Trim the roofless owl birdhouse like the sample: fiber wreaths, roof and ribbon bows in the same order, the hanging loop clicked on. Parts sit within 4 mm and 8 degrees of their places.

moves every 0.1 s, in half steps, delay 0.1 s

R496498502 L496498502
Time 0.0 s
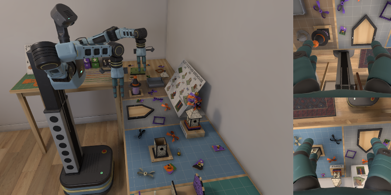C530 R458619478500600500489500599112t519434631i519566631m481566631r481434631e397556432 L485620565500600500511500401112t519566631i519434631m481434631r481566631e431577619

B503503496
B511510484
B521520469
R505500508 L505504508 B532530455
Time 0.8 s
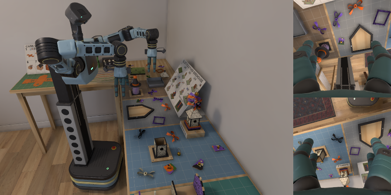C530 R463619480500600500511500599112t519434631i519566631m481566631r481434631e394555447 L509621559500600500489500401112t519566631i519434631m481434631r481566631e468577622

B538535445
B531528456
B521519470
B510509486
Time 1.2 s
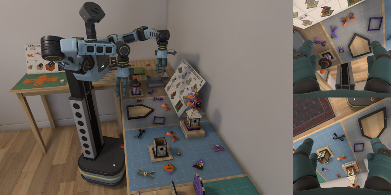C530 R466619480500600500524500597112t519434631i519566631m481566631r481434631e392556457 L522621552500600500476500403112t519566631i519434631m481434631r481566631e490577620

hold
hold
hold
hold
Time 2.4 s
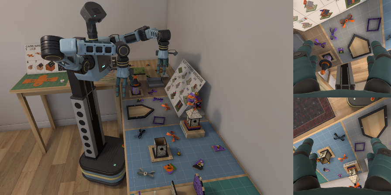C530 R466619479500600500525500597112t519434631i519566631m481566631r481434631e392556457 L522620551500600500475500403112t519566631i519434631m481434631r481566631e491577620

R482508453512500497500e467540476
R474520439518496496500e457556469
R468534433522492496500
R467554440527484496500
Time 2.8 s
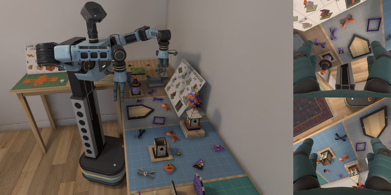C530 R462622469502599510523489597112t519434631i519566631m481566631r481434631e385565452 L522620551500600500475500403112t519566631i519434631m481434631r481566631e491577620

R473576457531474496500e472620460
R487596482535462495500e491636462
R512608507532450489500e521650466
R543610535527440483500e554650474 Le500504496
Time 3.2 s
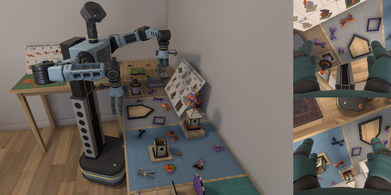C530 R460637464502595531503469595112t519434631i519566631m481566631r481434631e382586445 L521620551500600500475500403112t519566631i519434631m481434631r481566631e491577620

R574602563518432478500e588640485
R598588586509424476500e621614498
R611572604497418475500e642580510
R612554611484414476500e652548523
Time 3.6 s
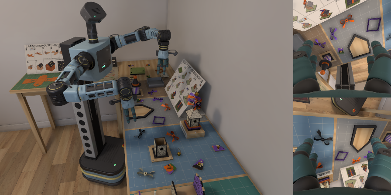C530 R475653476499592540460463584112t519434631i519566631m481566631r481434631e400608444 L522620551500600500475500403112t519566631i519434631m481434631r481566631e491578620

R606536607475414476500e650518533
R596520596467418476500e640492540
R584506580463426478500e624472543
R572498559459436479500e607460545
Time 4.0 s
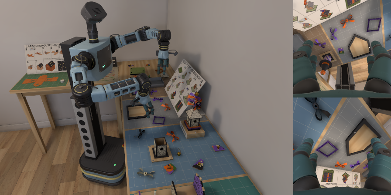C530 R492659492495597522421482559112t519434631i519566631m481566631r481434631e424609450 L522620551500600500475500403112t519566631i519434631m481434631r481566631e491577620

R559492541464446484500e586458541
R545490525467460487500e559462532
R529490515478474491500e540472523
R513492509487486495500
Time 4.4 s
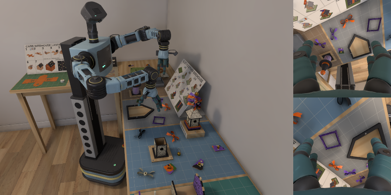C530 R501657497499600502407498537112t519434631i519566631m481566631r481434631e436602456 L522620551500600500475500403112t519566631i519434631m481434631r481566631e491577620

R504496505
hold
hold
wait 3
R495498504
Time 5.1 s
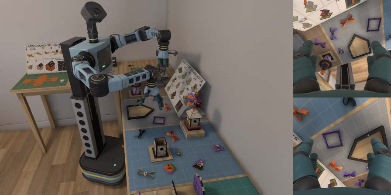C530 R502657497499600500406500535112t519434631i519566631m481566631r481434631e437601457 L522620551500600500475500403112t519566631i519434631m481434631r481566631e491577620

hold
hold
hold
R504512505500498500500t500502500i500498500m500498500r500502500 L492506521t500498500i500502500m500502500r500497500
R513530509500496500500t500512500i500488500m500488500r500512500 L486512544t500488500i500512500m500512500r500488500
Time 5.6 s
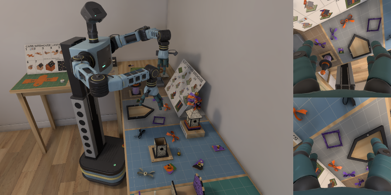C530 R501657498500600500406500535112t519434631i519566631m481566631r481434631e437601457 L522620551500600500475500403112t519566631i519434631m481434631r481566631e491577621

R530552517499488498500 L479522578t500488500i500512500m500512500r500488500
R546566523499478498500t500511500i500489500m500489500r500511500 L475528607500498500500t500489500i500511500m500511500r500489500
R555576527501472497500t500505500i500492501m500492501r500508501 L473534630500494500500t500495501i500509502m500509502r500491502
R554578525501472497500t500523500i500465499m500465499r500535499 L471536644501488502500t500477500i500535499m500535499r500465499
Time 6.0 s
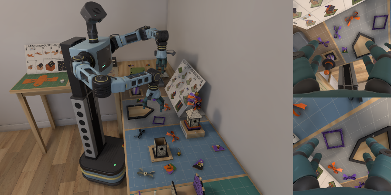C530 R507666500499600500404499527090t519447631i519553632m481553632r481447632e442606462 L518624564501600500476500403090t519553631i519447631m481447631r481553631e491580638

R541568521499480498500t500506501i500491501m500491501r500509501 L473538650501484502500t500494501i500509501m500509501r500491501
R527552514499488498500t500520498i500470495m500470495r500530495 L474538652501480502500t500480498i500529496m500529496r500471496e448522633
R512530507t500489499i500516498m500516498r500484498 L479538652501478502500t500511499i500484498m500484498r500517498e436526627
Rt500488499 L481536653501476502500
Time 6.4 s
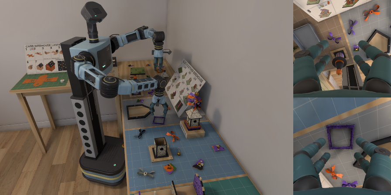C530 R514677503499600500401499516049t519464632i519529632m481529632r481471632e447610468 L515631589501600499485500401049t519536632i519470632m481470632r481529632e482584662

R500504500 L484536654501476502500i500479499m500479499r500521499
L487536654503476501500t500506499
L490538653503476501500
L492538652503476501500
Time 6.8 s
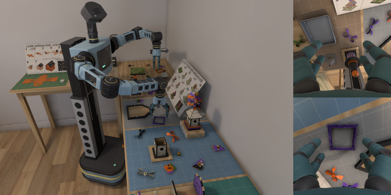C530 R515678504500600500401500515084t519449631i519550631m481550631r481450631e447610468 L512637615501600499499499400084t519551631i519450631m481450631r481550631e467591680

L495538653503474501500
L496538655503474501500
L497540654503474501500
L501542652503476501500
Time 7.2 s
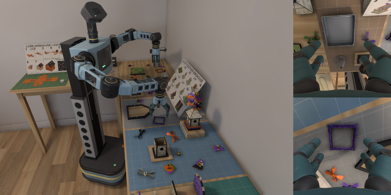C530 R515678504500600500401500515085t519449631i519550631m481550631r481450631e447610468 L512644640500600499514499401086t519551631i519449631m481449631r481551631e451596690

L503542651502476499500
L507544651502476499500
L509546651502476499500
L511548650503476501500e476510505
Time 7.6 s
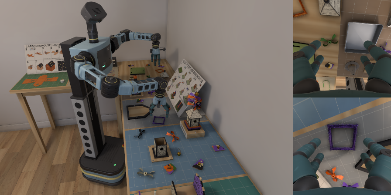C530 R515678504500600500401500515085t519449631i519550631m481550631r481450631e447610468 L513651666500600499527499404086t519551631i519449631m481449631r481551631e440598693

L515552648502476499500
L521554647502476499500
L525560643504480498500
L531566636504484498500
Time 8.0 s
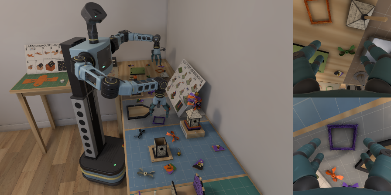C530 R515678504500600500401500515085t519449631i519550631m481550631r481450631e447611468 L516661691499600498541499409086t519551631i519449631m481449631r481551631e441599693

L538574619504490498500e573500477
L546576598504494498500e588502467
L544568565e588504465
L537552536
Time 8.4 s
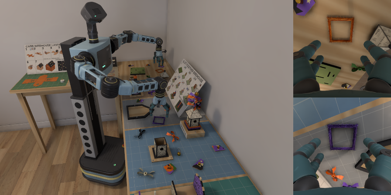C530 R515678504500600500401500515085t519449631i519550631m481550631r481450631e447610468 L523673710499600498546499411086t519551631i519449631m481449631r481551631e454599689

L523528516
hold
L501502502
hold
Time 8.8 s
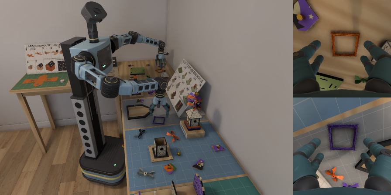C530 R515679504500600500401500515085t519449631i519550631m481550631r481450631e447610468 L527679713500600500546500411086t519551631i519449631m481449631r481551631e459600686

hold
hold
hold
L496496497
R496498495 L494494496
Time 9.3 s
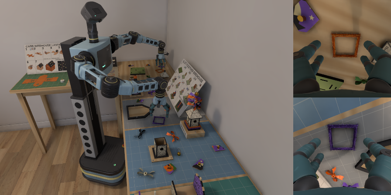C530 R515679504500600500401500515085t519449631i519550631m481550631r481450631e447610468 L527679713500600500546500411086t519551631i519449631m481449631r481551631e459600686

hold
hold
hold
hold
R500514496 L495510489
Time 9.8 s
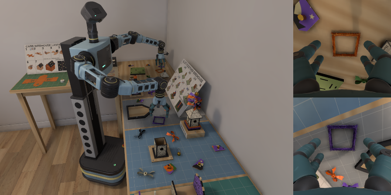C530 R514678503500600500401500515085t519449631i519550631m481550631r481450631e447610468 L527679713500600500546500411086t519551631i519449631m481449631r481551631e458600686

R499528494 L491524482
R501546493 L491540480
R499552494 L491550482
R500546496 L494546487500502500500
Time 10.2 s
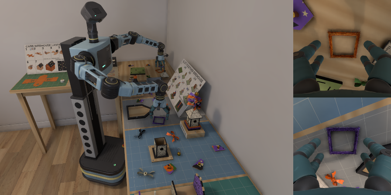C530 R515685502500600500401500515085t519449631i519550631m481550631r481450631e447613469 L526685710500600500546500411086t519551631i519449631m481449631r481551631e459601686

R499534498t500506500i500494500m500494500r500506500 L497534493t500495500i500505500m500505500r500495500
R497518499t500510500 L498518496
R497510499t500505500 L497508499t500495500i500505500m500505500r500495500
Rt500505500i500494500m500494500r500505500 Lt500495500i500505500m500505500r500495500
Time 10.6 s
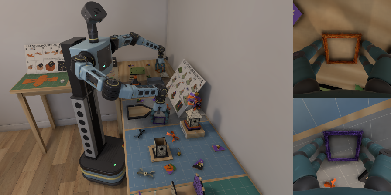C530 R515689502500600500401500515073t519456631i519546631m481546631r481454631e448615470 L526690710500600500545500411077t519547631i519453631m481453631r481546631e460603685

Rt500502500i500496500m500496500 Lt500495500i500505500m500505500r500495500
Rt500506500i500491500m500491500r500509500 Lt500498500i500502500m500502500r500498500
Rt500509500i500486500m500487500r500514500 Lt500495500i500508500m500507500r500493500
Rt500509500m500486500 Lt500492500i500513500m500513500r500487500
Lt500491500i500515500m500515500r500485500
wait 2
R496484500 L493482494
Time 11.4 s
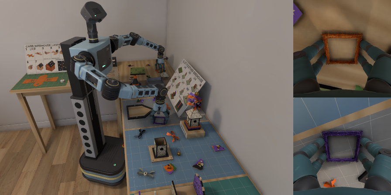C530 R515689502500600500401500515070t519457631i519544631m481543631r481457631e448615470 L526689710500600500545500411070t519543631i519457631m481457631r481543631e460603685

R495466503 L488464488500498500500
R489438514499496498500 L468444469499492498500
R481416529500490500500 L448432445499482498500
R473398546500484500500 L434428421500470500500
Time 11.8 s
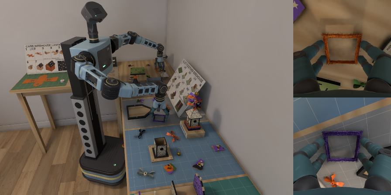C530 R514681504501600500401501513070t519457631i519543631m481543631r481457631e447611468 L522682706500600500549500413070t519543631i519457631m481457631r481543631e451600690

R467394557500482500500 L433426401500458500500
R467400562500482500500 L445428384498450501500
R469412561501484502500 L463430374498446501500e459504506
R475432550501488502500 L487434369498446501500
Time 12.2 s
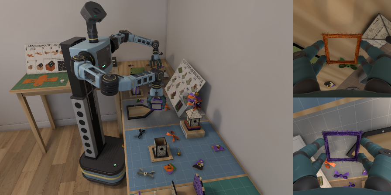C530 R509664514501600499400501503070t519457631i519543631m481543631r481457631e448605467 L513670688501600501570500429070t519543631i519457631m481457631r481543631e437599694

R479450536 L509436370498446501500
R487472519 L530444380499454503500
R493486508 L544452391499464503500
L544464415498480501500
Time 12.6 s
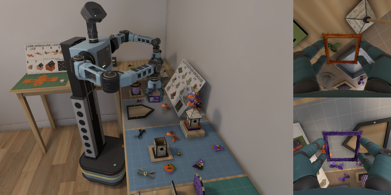C530 R506658519500600500400500500070t519457631i519543631m481543631r481457631e449603468 L516660667500600501587500451070t519543631i519457631m481457631r481543631e444598692

L536476441498490501500
L520486468
hold
L500496496
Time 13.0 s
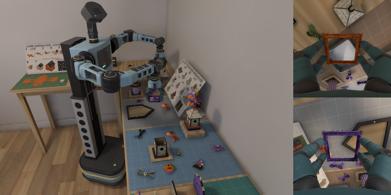C530 R507658519500600500400500500070t519457631i519543631m481543631r481457631e449603468 L522658660500600500589500455070t519543631i519457631m481457631r481543631e451597690

L499498498499500498500
hold
hold
L497498499 B500498500
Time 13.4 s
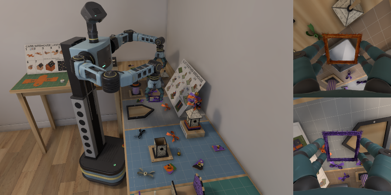C530 R507658519500600500400500500070t519457631i519543631m481543631r481457631e449603468 L522658660500600500589500455070t519543631i519457631m481457631r481543631e451597690

B500491500
B501482500
B502472500
B502462500
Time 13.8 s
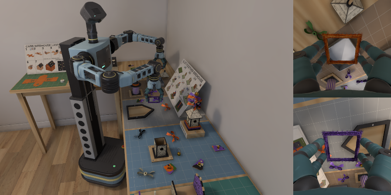C530 R505658513500600500400500500070t519457631i519543631m481543631r481457631e447603461 L521658654500600500589499455070t519543631i519457631m481457631r481543631e450597683

B502454500
B503447500
B503441500
B503436500
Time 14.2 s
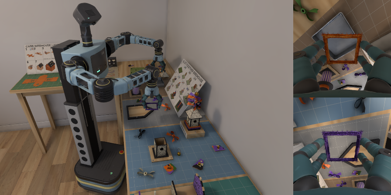C530 R501658491500600500400500500070t519457631i519543631m481543631r481457631e443603440 L516657632500600500589500455070t519543631i519457631m481457631r481543631e445597662

B503432500
B504430500
B504429500
B503429500
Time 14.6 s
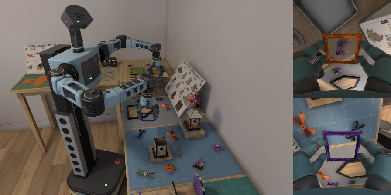C530 R495658462500600500400500500070t519457631i519543631m481543631r481457631e437603412 L510657603500600500589500455070t519543631i519457631m481457631r481543631e440597633

B503431500
B503435500
B503439500
B503444499
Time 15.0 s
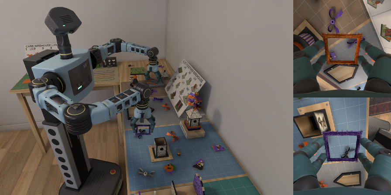C530 R488656437501600499400501500070t519457631i519543631m481543631r481457631e432603384 L503657578501600499589499455070t519543631i519457631m481457631r481543631e434597606

B503451500
B503459500
B502468500
B501478500
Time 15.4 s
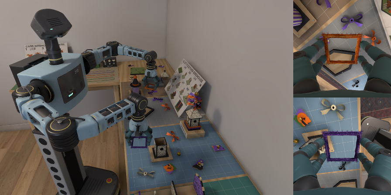C530 R486658416500600501400500501070t519457631i519543631m481543631r481457631e428603366 L502657556500600501589500455070t519543631i519457631m481457631r481543631e433597587

B500488501
B502494502
B511490501
B523480500
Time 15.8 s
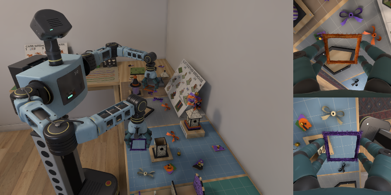C530 R486656415501600499400501500070t519457631i519543631m481543631r481457631e428603360 L501658556501600499589499455070t519543631i519457631m481457631r481543631e432597583

B533470500
B537466499
B534467499
B526475500
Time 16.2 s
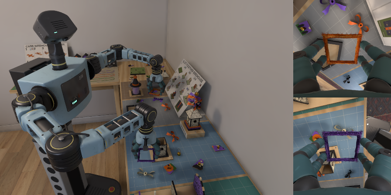C530 R499658395500600500400500500070t519457631i519543631m481543631r481457631e437603343 L514658536500600501589500455070t519543631i519457631m481457631r481543631e443597567

B514488500
L485498509
hold
hold
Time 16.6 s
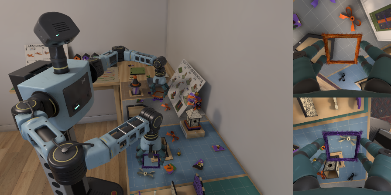C530 R499657394500600500400500500070t519457631i519543631m481543631r481457631e440603339 L515657534501600500589499455070t519543631i519457631m481457631r481543631e444597563

hold
hold
hold
hold
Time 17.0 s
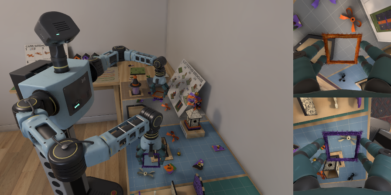C530 R500658392500600500400500500070t519457631i519543631m481543631r481457631e440603339 L515657533500600500589500455070t519543631i519457631m481457631r481543631e445597563

hold
hold
hold
hold
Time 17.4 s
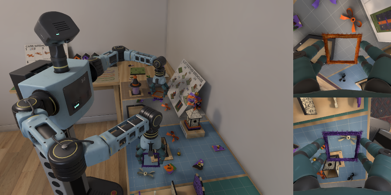C530 R500657393500600500400500500070t519457631i519543631m481543631r481457631e440603339 L515657534501600500589499455070t519543631i519457631m481457631r481543631e445597563

hold
R501500517 L495500498
R509498538500498500500 L496500500
R520500570499494498500
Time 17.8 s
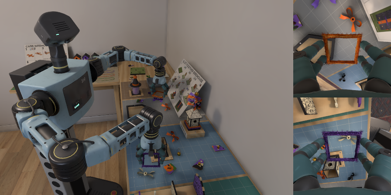C530 R501657395500600500400500500070t519457631i519543631m481543631r481457631e442603341 L515657534501600500589500455070t519543631i519457631m481457631r481543631e445597563

R529504595501490497500
R537514615501484497500
R540522627501482497500
R537530624501482497500
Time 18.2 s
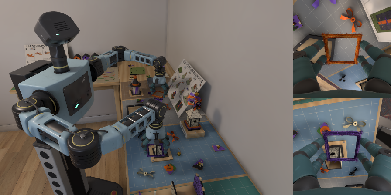C530 R507659413500600500400500492070t519457631i519543631m481543631r481457631e451604355 L515657534501600500589500455070t519543631i519457631m481457631r481543631e445597563

R531534613501484497500
R524532588503488496500
R516528561
R506518532
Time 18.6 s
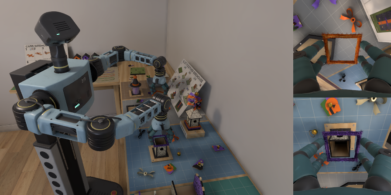C530 R513664430501600500401501485070t519457631i519543631m481543631r481457631e456606371 L515657534501600500589500455070t519543631i519457631m481457631r481543631e445597563

hold
hold
hold
hold
hold
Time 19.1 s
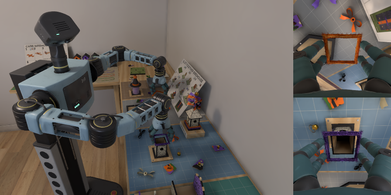C530 R513665432502600501401502485070t519457631i519543631m481543631r481457631e457606373 L515657534501600500589500455070t519543631i519457631m481457631r481543631e445597563

hold
R496504495
hold
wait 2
R493510499
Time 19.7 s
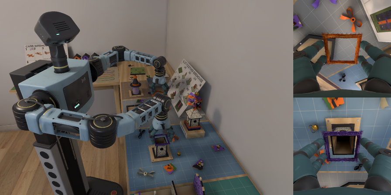C530 R513665432502600501401502485070t519457631i519543631m481543631r481457631e457606373 L515657534501600500589500455070t519543631i519457631m481457631r481543631e445597563

R492520502501498502500
R492530502
R494536501502498504500
R495548498
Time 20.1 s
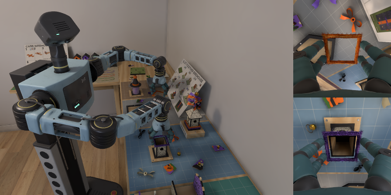C530 R513669433500600501401501484070t519457631i519543631m481543631r481457631e456608374 L515657534501600500589500455070t519543631i519457631m481457631r481543631e445597563

R496562495
R496572495
R494574496
R495560498
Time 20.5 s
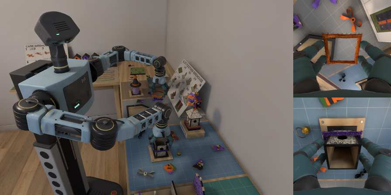C530 R513680433499600502401500484070t519457631i519543631m481543631r481457631e456613377 L515657534501600500589500455070t519543631i519457631m481457631r481543631e445597563

R494544496
R494524496
hold
hold
